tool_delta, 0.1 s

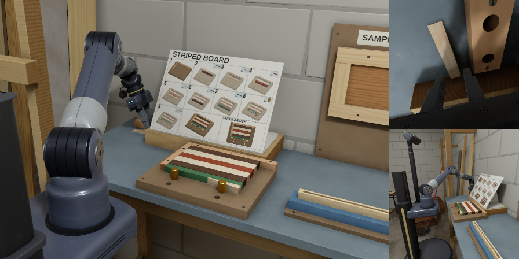R -161 558 1431, 38 91 -15, 38 -1 93, 32. Base. Camera 601, 1 38 93, 100 -2 0

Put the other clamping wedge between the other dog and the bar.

R507500521500500500500 B500500500
